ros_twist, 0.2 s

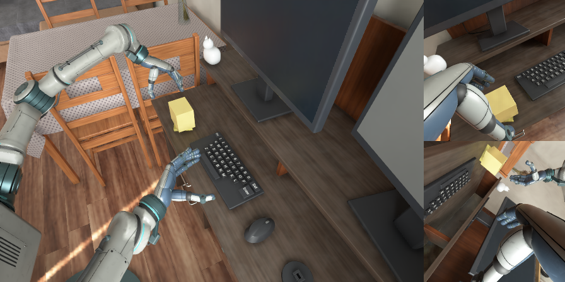R 595 120 194, 99 11 -7, -11 99 0, 93, tips 15 -15 120, 21 109 116, 5 110 120, -12 110 117, -29 106 95. L 529 495 189, 3 -34 -94, -97 -23 6, 90, tips 15 5 122, 21 -99 120, 4 -100 123, -12 -100 119, -28 -98 100. Camera 563 -244 745, 10 65 -75, 98 -19 -2

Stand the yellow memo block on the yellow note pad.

finished: true
